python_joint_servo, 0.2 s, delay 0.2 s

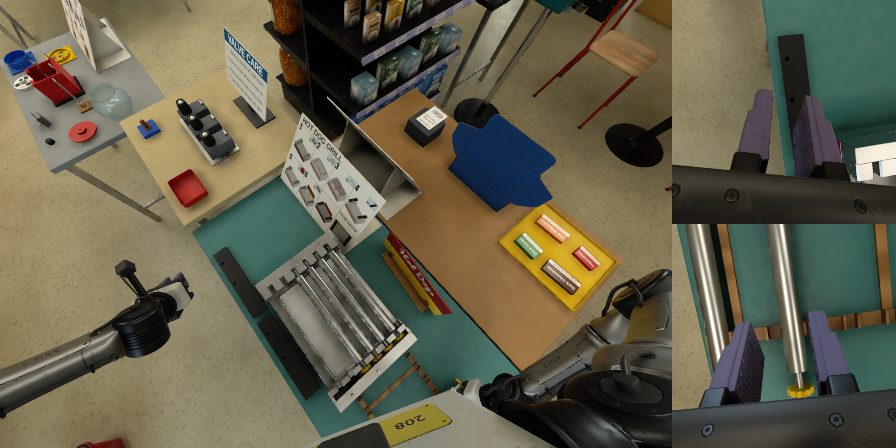R joints 15 63 -125 111 -40 -17 -153, -85 -267 114, -19 54 -82, 94 34 0, 36. L joints 76 67 -123 127 9 -59 -78, 417 330 300, 62 6 -78, 10 -100 0, 20. Torso joints 619. Base. Head -17 69. Camera 213 -16 942, 34 -11 -93, -29 -96 0
right.servo_j([0.267, 1.097, -2.185, 1.943, -0.704, -0.297, -2.679])
right.gripper.move(0.036)
left.servo_j([1.329, 1.163, -2.150, 2.210, 0.155, -1.023, -1.361])
left.gripper.move(0.020)
torso.move(0.619)
base.move(0.000, 0.000, 0.000)
head.move(-0.299, 1.202)

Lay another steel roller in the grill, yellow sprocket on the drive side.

right.servo_j([0.207, 0.908, -2.181, 1.849, -0.654, -0.405, -2.665])
left.servo_j([1.328, 1.161, -2.149, 2.210, 0.154, -1.024, -1.359])
